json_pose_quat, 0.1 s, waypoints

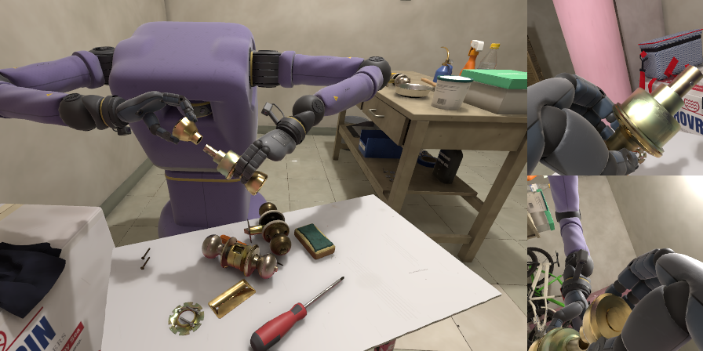R 569 90 281, 27 82 -51, -39 58 72, 39, tips 16 12 106, 26 67 107, 7 67 107. L 616 224 203, 19 -58 -80, -92 17 -35, 18, tips 18 -24 105, 26 -58 106, 7 -58 106. Camera 1088 278 461, -87 -3 -48, -4 100 1
{"right": {"position": [0.569, 0.090, 0.281], "rotation": [0.219, -0.116, 0.860, 0.446], "gripper": 0.039, "thumb": [0.016, 0.012, 0.106], "index": [0.026, 0.067, 0.107], "middle": [0.007, 0.067, 0.107]}, "left": {"position": [0.616, 0.224, 0.203], "rotation": [0.101, 0.566, -0.760, 0.303], "gripper": 0.018, "thumb": [0.018, -0.024, 0.105], "index": [0.026, -0.058, 0.106], "middle": [0.007, -0.058, 0.106]}}

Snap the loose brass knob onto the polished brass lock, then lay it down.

{"right": {"position": [0.580, 0.093, 0.279], "rotation": [0.200, -0.126, 0.858, 0.457], "gripper": 0.025, "thumb": [0.020, 0.058, 0.086], "index": [0.026, 0.033, 0.092], "middle": [0.007, 0.047, 0.101]}, "left": {"position": [0.616, 0.224, 0.204], "gripper": 0.004, "thumb": [0.018, -0.063, 0.083], "index": [0.026, -0.029, 0.090], "middle": [0.007, -0.041, 0.100]}}
